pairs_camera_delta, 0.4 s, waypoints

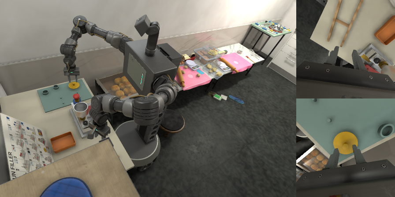R -613 -147 1478, -17 69 71, -96 4 -28, 41. L -272 220 1016, -17 69 71, -83 -48 27, 41. Base. Camera 1118, 17 -69 -71

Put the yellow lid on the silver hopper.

R: position x=-6 y=+22 z=+22 | L: position x=+0 y=+0 z=+0 | base forward=+0 left=+0 turn_left=+0.0
